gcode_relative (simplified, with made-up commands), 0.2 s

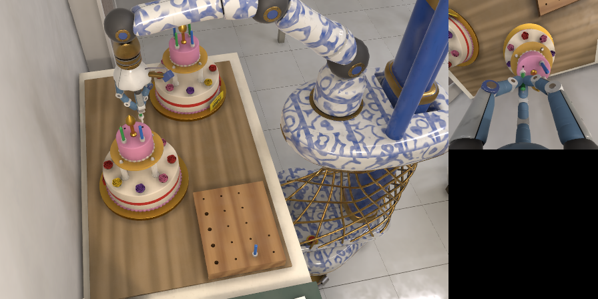R 633 36 320, -1 0 -100, 75 66 0, 3, tips 0 -9 146, 8 4 146, -9 5 146. Base. Camera 580 899 1217, -12 -60 -79, -98 19 0

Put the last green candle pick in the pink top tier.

G91 G1 X0.9 Y-0.2 Z-3.8 A0.0 B-0.1 C0.0 S0.0
